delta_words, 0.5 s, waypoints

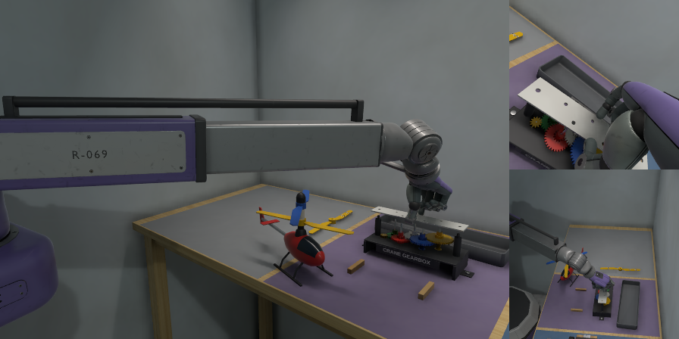R 359 302 785, -4 100 7, 70 -2 72, 13, tips 17 25 104, 17 72 105, 7 32 73, -8 29 68, -16 30 59. Base. Camera 399, -1 22 98, 100 3 0

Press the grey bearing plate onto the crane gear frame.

R down 2 away 2 tipaway 0 close 13t500502499i500496498m500500500r500500498l501500501 B500500500
